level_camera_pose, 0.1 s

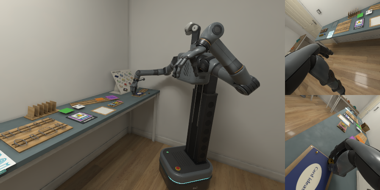R -81 423 1608, 1 100 -1, -45 0 -89, 8, tips 15 36 122, 25 64 124, 6 57 122, -13 40 62. L 214 82 691, 0 100 0, 97 0 25, 96, tips 17 13 122, 29 -106 123, 6 -107 125, -18 -107 121. Base. Camera 1257, 1 27 96, 100 -3 0
R480606652501600499455500411008t500500500i500500500m500500500r500500500 L554520423500600500597500525096t500500500i500500500m500500500r500500500 B500500500

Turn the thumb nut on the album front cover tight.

R480606652501600499421500438000t507533483i498479492m500488494r500500498
